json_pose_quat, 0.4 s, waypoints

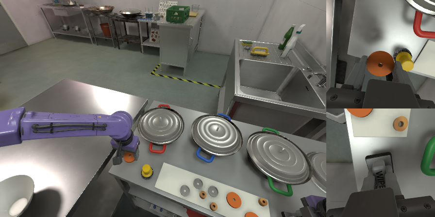R 188 -478 67, 0 0 -100, 98 -20 0, 21. L 430 129 118, 0 0 -100, -26 -97 0, 53. Base. Camera 132 -3 682, 72 -3 -70, -4 -100 0
{"right": {"position": [0.188, -0.478, 0.067], "rotation": [0.001, -0.776, -0.631, -0.001], "gripper": 0.021}, "left": {"position": [0.430, 0.129, 0.118], "rotation": [0.001, -0.991, 0.131, -0.001], "gripper": 0.053}, "base": [0.000, 0.000, 0.000]}

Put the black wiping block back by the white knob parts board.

{"right": {"position": [0.188, -0.478, 0.037], "gripper": 0.000}, "left": {"position": [0.429, 0.129, 0.117], "rotation": [0.001, -0.991, 0.131, 0.000], "gripper": 0.043}}
